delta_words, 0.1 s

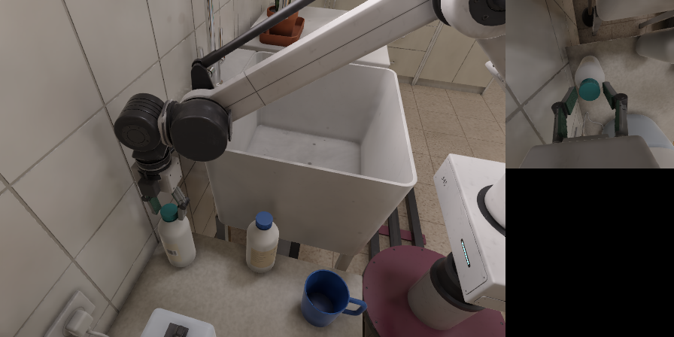R -179 536 396, -1 100 0, 97 1 -23, 52. Camera 735, 2 70 71, 100 -3 0

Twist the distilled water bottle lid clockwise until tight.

R up 14 away 1 ccw 8
